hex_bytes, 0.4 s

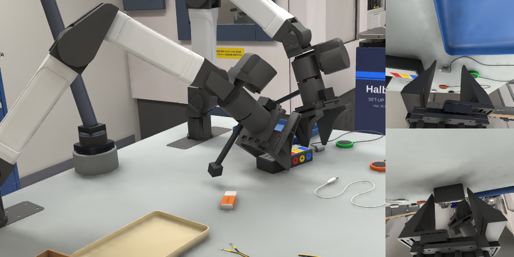R 146 375 1029, 60 69 41, -57 1 82, 75. L 257 378 1142, 20 93 -31, 85 -1 53, 58. Camera 392, -2 27 96, 100 7 0

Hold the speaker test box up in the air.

80C80480480080080072D8008018008167FF7F3B17
